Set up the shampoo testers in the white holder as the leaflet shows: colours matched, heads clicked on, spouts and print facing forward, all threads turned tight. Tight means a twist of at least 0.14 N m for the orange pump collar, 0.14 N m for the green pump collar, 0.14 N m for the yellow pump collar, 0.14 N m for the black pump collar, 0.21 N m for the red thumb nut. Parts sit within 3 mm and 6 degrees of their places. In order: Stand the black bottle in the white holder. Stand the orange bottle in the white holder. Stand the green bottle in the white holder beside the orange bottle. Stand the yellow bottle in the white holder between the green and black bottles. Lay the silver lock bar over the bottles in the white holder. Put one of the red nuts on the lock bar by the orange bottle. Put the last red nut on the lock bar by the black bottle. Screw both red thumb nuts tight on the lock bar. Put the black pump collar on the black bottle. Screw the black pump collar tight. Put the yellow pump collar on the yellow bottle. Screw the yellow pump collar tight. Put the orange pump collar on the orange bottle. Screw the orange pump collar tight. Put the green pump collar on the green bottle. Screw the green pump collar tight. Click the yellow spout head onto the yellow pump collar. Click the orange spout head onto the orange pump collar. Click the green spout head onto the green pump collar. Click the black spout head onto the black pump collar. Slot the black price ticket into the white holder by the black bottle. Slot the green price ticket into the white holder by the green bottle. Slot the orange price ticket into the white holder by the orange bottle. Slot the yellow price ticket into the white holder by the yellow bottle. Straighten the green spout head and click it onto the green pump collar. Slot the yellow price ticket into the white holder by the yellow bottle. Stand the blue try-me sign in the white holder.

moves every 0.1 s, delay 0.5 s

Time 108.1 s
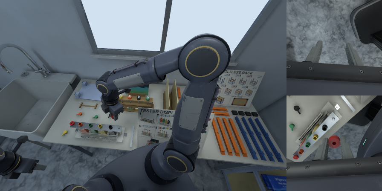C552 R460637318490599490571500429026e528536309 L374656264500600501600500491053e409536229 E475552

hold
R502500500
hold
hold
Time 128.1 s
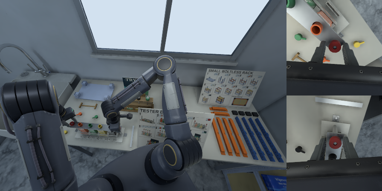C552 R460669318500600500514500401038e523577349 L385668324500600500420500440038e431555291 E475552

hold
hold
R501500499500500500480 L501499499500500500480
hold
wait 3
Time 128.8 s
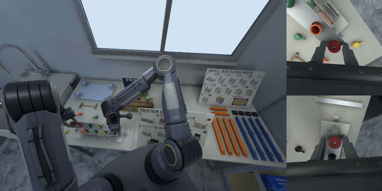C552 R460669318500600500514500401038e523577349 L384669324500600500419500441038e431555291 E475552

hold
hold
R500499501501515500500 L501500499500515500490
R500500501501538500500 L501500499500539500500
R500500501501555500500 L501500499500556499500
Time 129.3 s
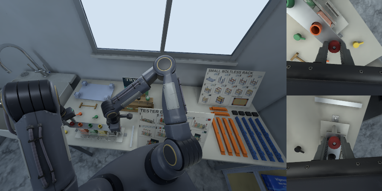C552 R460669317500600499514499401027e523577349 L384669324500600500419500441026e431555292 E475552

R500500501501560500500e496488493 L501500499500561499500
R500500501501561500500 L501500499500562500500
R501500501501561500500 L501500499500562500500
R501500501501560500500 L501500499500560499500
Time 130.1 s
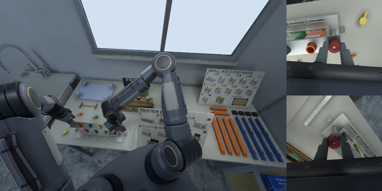C552 R460669317500600499418500443026e521569345 L384669324499600500413499549025e420552284 E475552

R501500500500560500500 L501500499500560500500
R501500500501560500490e493488487 L501500499499561500500
R501500500501559500500 L501500499499560500500
R500500500501560500500 L501500499500561500500
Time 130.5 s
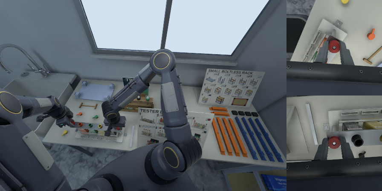C552 R460669318500600500404500527026e518563340 L384669324500600500484500599025e411552279 E475552

R500500500501561500500 L501500499500562500500
R500500501500560500500 L501500499499561500500
R500500501500561500500 L501500499500562500500
R500500501501561500500e490490485 L501500499500562500500
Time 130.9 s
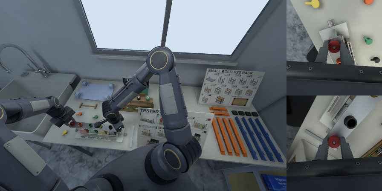C552 R460669317500600500469500595025e516558335 L384669324500600500574500567025e404553274 E475552

R500500501501561500500 L501500499500562500500
R500500502501561500500 L501500499500561500500
R501500502501560500500 L501500499500561501500
R501500502501559500500 L501500499500560501500
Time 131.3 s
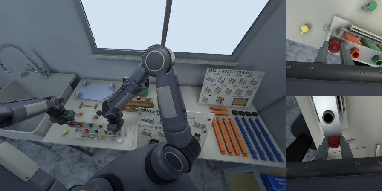C552 R460669317500600499552500585025e511552328 L384669324500600501599500485025e397555270 E475552

R501500502501560500500 L501500499500561500500
R502500502501561500500 L500500499500562500500
R502500502501560499500e488495481 L500500499500562501500
R502500502501561499500 L500500499500562501500
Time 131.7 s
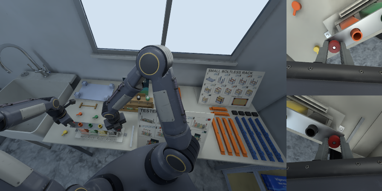C552 R460669317500600499597500525025e507548320 L385669324500600500560500420025e391558266 E475552

R502500502501560499500 L500500499500560500500
R503500502500560499500 L500500499500561500500e485514492
R503500501500561499500e483497473 L501500499500562500500
R503500501501545499500e484498473 L501500499500545500500
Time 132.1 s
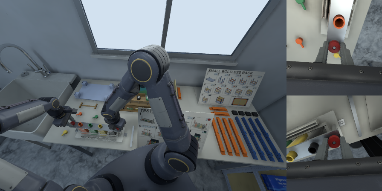C552 R460669317500600499582500442025e503545312 L385669324500600500475500403025e385562263 E475552

R503500501501521499500 L501500499500522500500
hold
hold
R501499500500500500500
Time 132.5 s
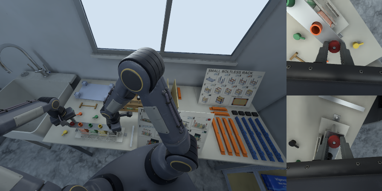C552 R460669317499600499508499400025e497543302 L385669324500600500409500458025e380567259 E475552

hold
hold
hold
hold
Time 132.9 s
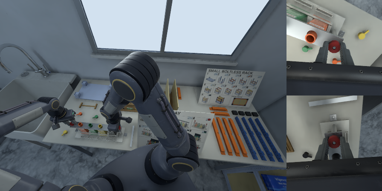C552 R460669318500600500489500401025e495543298 L385669324500600500403500477025e379568259 E475552

R501499499500500500500
hold
hold
hold
R501499500500500500513 L501500499500500500513
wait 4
R501500499
L501500500
hold
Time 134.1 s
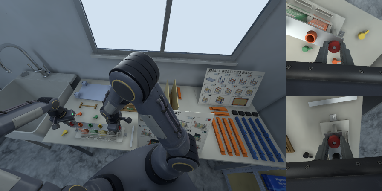C552 R460669317500600500488500401025e495543298 L385669324500600500403500477025e379568259 E475552

R502499499500492500500 L501499500500492500500
R503499500500470500500 L502498500500470500500
R503499500500450500500 L502498500500450501500
R502499500500442500500 L501498500500441501500
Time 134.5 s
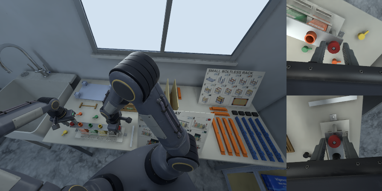C552 R460669317500600500488500401038e495543298 L385669324500600500403500476038e379568259 E475552

R501499500500440500500 L501499500500439500500
R501500500500440500500e513505524 L501499499501439500500
R501500499500440500500 L501499499500439500500
R502500499500440500500 L501498499500438500500
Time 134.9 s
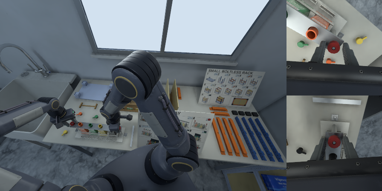C552 R460669318500600500527500404038e497543302 L385669324500600500419500441038e381566260 E475552

R501499499500440500500 L501499500500438500500
R501499500500440500500 L501499499500438500500
R501499500499441500500 L501499500500439500500
R501500499499441500500e512511524 L501499500500439500500
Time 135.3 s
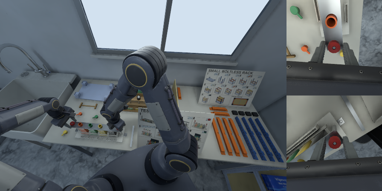C552 R460669318500600500591500459038e502545311 L385669324500600500494500400038e386561263 E475552

R501500499500440500500 L501499500500438500500
R501500499500442500500 L501499499499440500500
R501500499500440500500 L501499499499439500500
R501500500500440500500 L501499499500439500500
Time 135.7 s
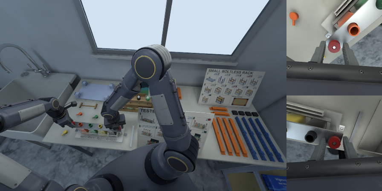C552 R460669318500600500585500553038e507547319 L384669324500600501582500442038e392557266 E475552

R501500500500441500500 L501499499500439500500e513496509
R501499499500440500500 L501499499500438500500
R501499499500441500500e511515518 L501499500500440500500
R501500499500439500500 L501499499500438500500
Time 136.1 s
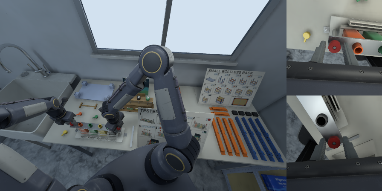C552 R460669318500600500515500599038e511552327 L384669324500600500597500526038e398555271 E475552

R501500499499440500500 L501499499500438500500
R501499499500440500500 L501500499500439500500
R501500499500441500500 L501500500500440500500
R501500499500439500500 L501499499500438500500
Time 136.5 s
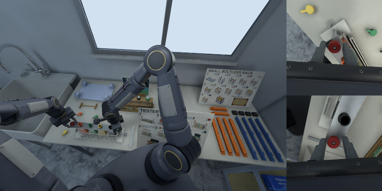C552 R460669317500600500434500575038e515557334 L384669324500600500541500591038e404552275 E475552

R500500500500440500500e507517514 L501499499500438500500
R501499500500440500500 L501499499500439500500
R501499499500440500500 L501499500500440500500
R501500499500440500500 L501499500500440501500
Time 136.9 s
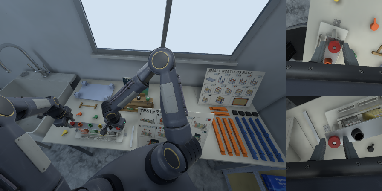C552 R460669317500600500400500509038e518563340 L384669324500600500465500594038e412552279 E475552

R501500499500441500500 L501500499500439500500
R501500499499442500500e506517511 L501500499500440500500
R500499499499448500500 L500499499500448500500
R500500500500469500500 L500499500500469500500
